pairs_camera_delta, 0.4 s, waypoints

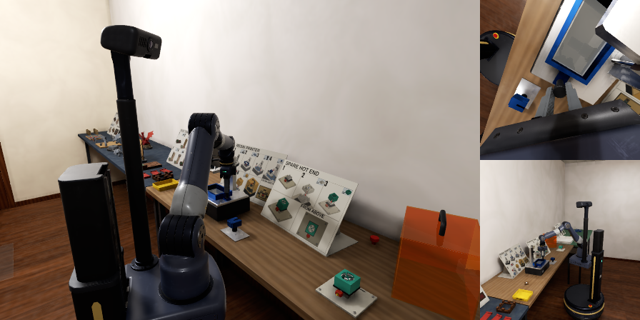R -62 139 1370, 1 96 27, 10 -27 96, 24. Base. Camera 649, -1 -96 -27

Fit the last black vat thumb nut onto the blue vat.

position x=+1 y=+0 z=+1 rotation rx=+0.3 ry=+49.8 rz=+13.8 grip=-24 | base forward=+0 left=+0 turn_left=+0.0
